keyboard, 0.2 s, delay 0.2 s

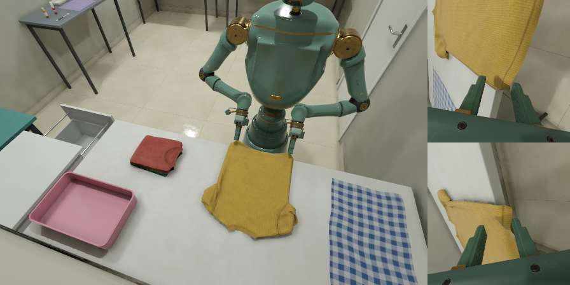R 96 931 774, -22 66 -72, 23 75 62, 40. L 369 937 681, -23 66 -71, 22 75 62, 40. Base. Camera 964, -3 78 63, 100 3 0

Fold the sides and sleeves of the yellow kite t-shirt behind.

R> a1 r13 s3 i6 q2 z5 L> a2 r15 s3 i6 q1 l1 z5
